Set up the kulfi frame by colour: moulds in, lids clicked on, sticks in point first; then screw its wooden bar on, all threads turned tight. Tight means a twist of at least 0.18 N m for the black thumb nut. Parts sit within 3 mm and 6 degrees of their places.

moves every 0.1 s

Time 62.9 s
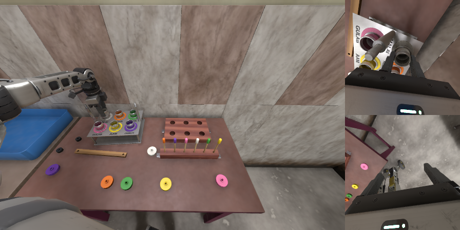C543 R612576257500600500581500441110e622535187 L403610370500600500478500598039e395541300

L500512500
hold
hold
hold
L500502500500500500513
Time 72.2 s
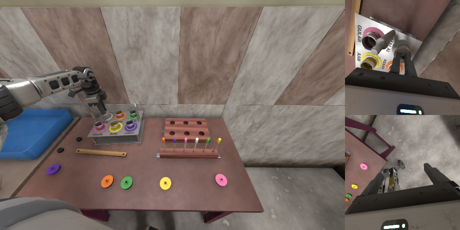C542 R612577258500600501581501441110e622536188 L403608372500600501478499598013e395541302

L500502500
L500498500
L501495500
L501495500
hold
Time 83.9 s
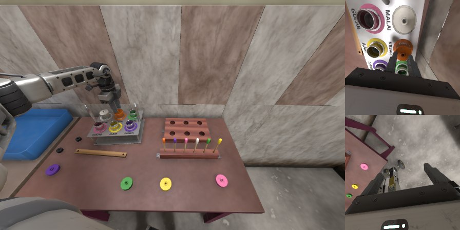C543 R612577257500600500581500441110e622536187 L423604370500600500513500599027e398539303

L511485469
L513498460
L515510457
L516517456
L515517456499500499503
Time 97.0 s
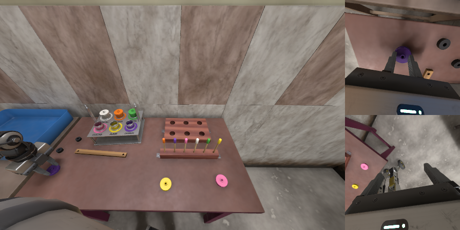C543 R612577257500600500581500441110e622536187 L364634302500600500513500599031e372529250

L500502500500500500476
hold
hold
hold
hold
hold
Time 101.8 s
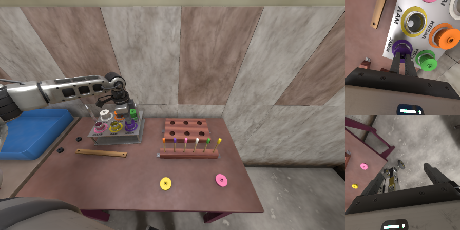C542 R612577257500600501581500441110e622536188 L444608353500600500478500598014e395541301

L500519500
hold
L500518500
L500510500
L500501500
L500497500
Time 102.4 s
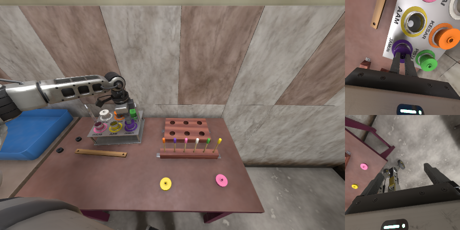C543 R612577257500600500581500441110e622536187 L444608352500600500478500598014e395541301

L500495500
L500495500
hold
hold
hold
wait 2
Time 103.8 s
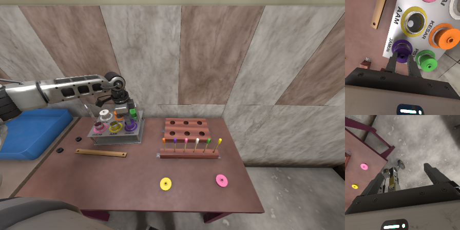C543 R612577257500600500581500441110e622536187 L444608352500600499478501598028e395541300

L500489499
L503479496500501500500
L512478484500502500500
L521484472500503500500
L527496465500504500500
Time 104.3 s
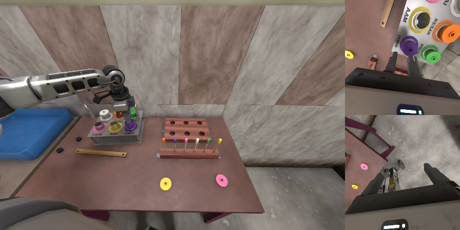C543 R612577257500600500581500441110e622536187 L449599345500600500481500598028e394538299

L530508461500505500500e502501502
L531514460500505500500e507504506
L530515461500505500503e509505508
L530516461499505500500
L530517461499504500500
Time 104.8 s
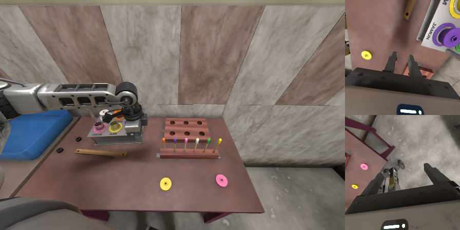C543 R612577257500600500581500441110e622536187 L464605325500600500490500599031e398541302

L529519461500504500500
L529520462500505499500
L528522463499505499500
L528523464499504500500
L528522464500504500500
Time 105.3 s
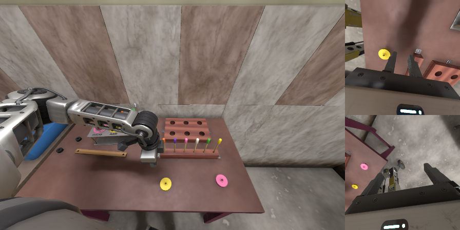C543 R612577257500600500581500441110e622536187 L480616304500600499498501600031e411551310

L527521465500504500500
L522518471500503500500
L516513480500503499500
L508507489
hold
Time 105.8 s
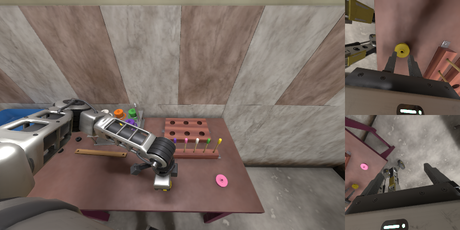C543 R612577257500600500581500441110e622536187 L492626289500600500505500600031e425561313

hold
hold
hold
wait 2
L500508500
L500516500501500501500
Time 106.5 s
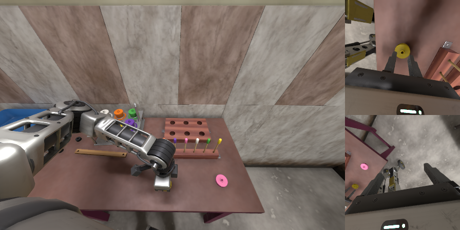C543 R612577257500600500581500441110e622536187 L492628289500600500505500600031e425561312

L500519500e504506499
L500517500
L500510500
hold
hold
L500501500500500500476
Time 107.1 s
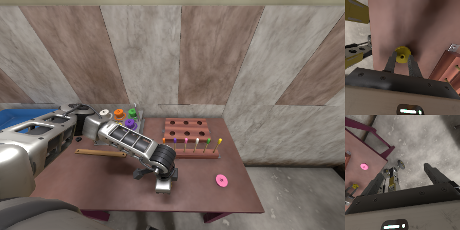C543 R612577257500600500581500441110e622536187 L492634289499600500505500600031e426564312

hold
hold
hold
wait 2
L499489501
L496476503
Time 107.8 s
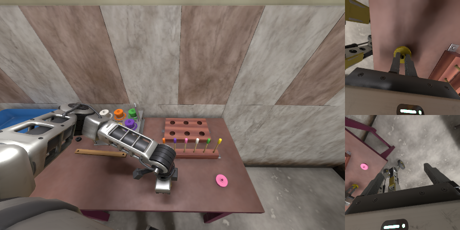C543 R612577257500600500581500441110e622536187 L492632289500600500505500600014e426563312

L487467511
L476465520
L468471527
L463479531
L461483533
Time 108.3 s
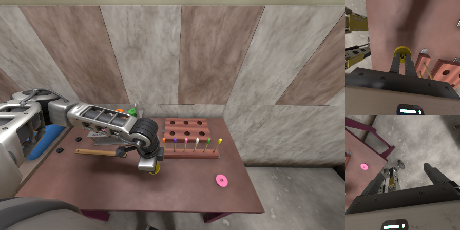C543 R612577257500600500581500441110e622536187 L478616300500600500505500600014e408549308

L460484533
L460485533
L460485533
L460486534
L460488534
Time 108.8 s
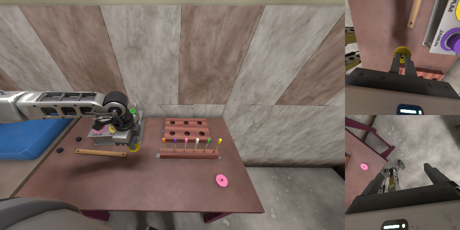C543 R612577257500600500581500441110e622536187 L456607319500600500505500600014e389540294

L459490534
L459491534
L459492534
L459493534
L459493534
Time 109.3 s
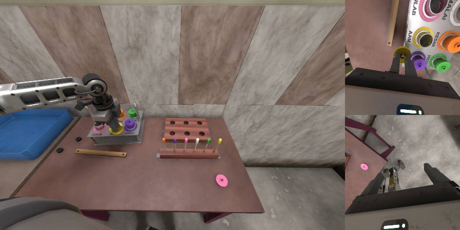C543 R612577257500600500581500441110e622536187 L435603336500600500504500600014e384537286

L461494533e500495502
L467495528
L477496520
L488498510
L496499503
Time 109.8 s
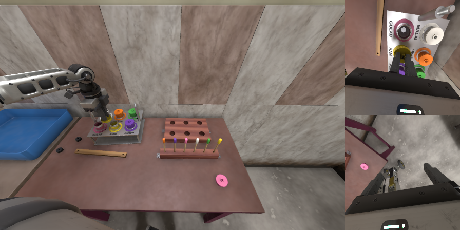C543 R612577257500600500581500441110e622536187 L418600350500600500505500600014e384535287

hold
hold
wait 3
L509506500
L517511499
L517514499
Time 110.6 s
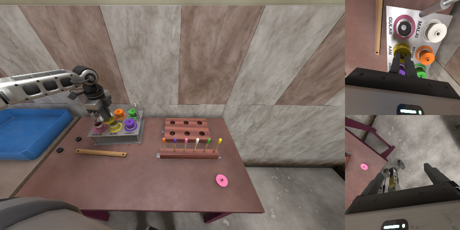C543 R612577257500600500581500441110e622536187 L420601350500600500505500600014e385536289

L512514499
L506511499
L501508500
L500507500
L500507500
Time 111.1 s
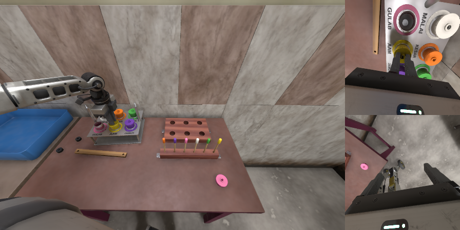C543 R612577257500600500581500441110e622536187 L424607350500600500505500600014e387537290

L500508500
L500512500
L500514500
L499517499
L499519499
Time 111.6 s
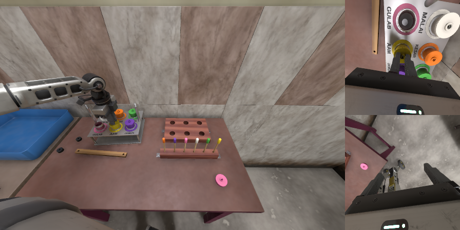C542 R612577257500600501581500441110e622536188 L424608351500600501505499600014e387538292

L499521499
hold
L499520499
L499511499
L499502499
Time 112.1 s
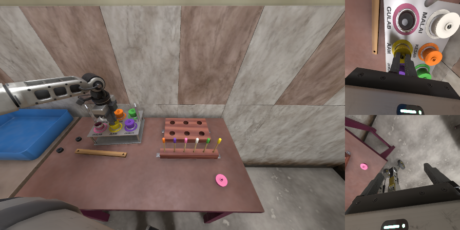C543 R612577257500600500581500441110e622536187 L424608350500600501505499600014e387538291

L499498499
L500496499
L501496500
L500498500
hold
hold
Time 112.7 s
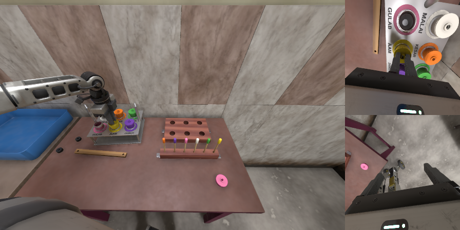C543 R612576257500600500581500441110e622536187 L424607350500600500505500600014e386537290

hold
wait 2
L500503500
L500506500500500500514
hold
L500502500
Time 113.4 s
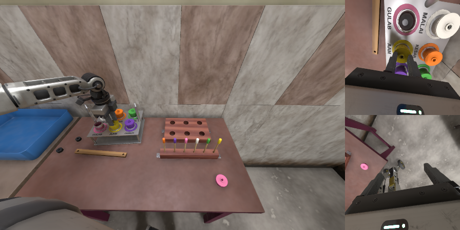C543 R612577257500600500581500441110e622536187 L424608350500600500505500600028e386538290

hold
L500500500
L501490499
L504479497
L516477488
L529483479
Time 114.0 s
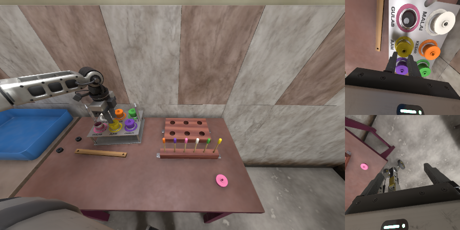C543 R612577257500600500581500441110e622536187 L426602349500600500505500600028e386536289

L536495473
L540506470
L541511469e507501510
L542511469
L541510469
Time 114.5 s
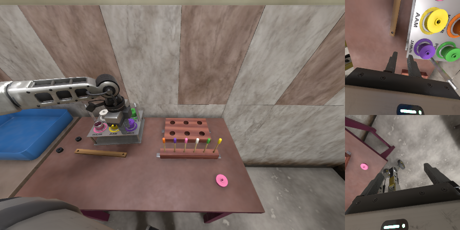C543 R612576257500600500581500441110e622536187 L449603331499600501505499600028e389537294

L541511469
L541511470
L542511471
L543511472
L544511474e537512525
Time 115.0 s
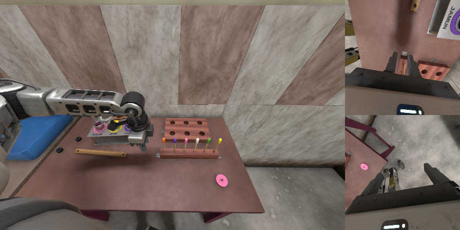C543 R612576257500600500581500441110e622536187 L470608317499600500505500600028e403543306

L545511476e541512524
L546511479499499499503e546513521
L548511482
L549511485
L549511487
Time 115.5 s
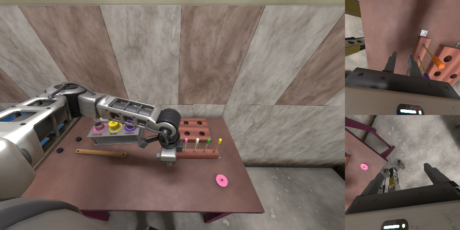C543 R612577257500600500581500441110e622536187 L496614305500600499504501600031e429551317

L550510488
L550510489
L550510489
L550511489
L550511489
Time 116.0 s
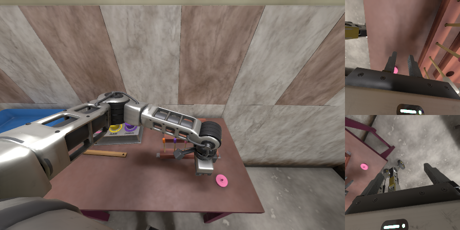C543 R612577257500600500581500441110e622536187 L527621298499600499504501600031e458557316

L549511489
L547510490
L539508492
L528506494
L515503497
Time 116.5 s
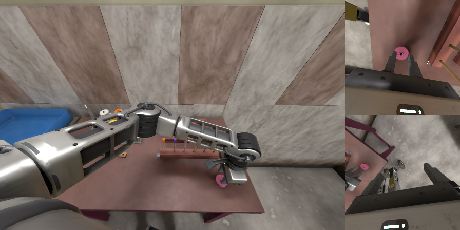C543 R612577257500600500581500441110e622536187 L550626293499600499504501600031e480560308

L505501500
hold
hold
hold
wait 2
L500507499501501500500
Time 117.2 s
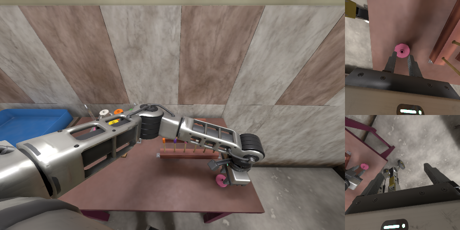C543 R612577257500600500581500441110e622536187 L551627293500600500504500600031e481560307

L499514499
L499518499
L500517500
L500510500
hold
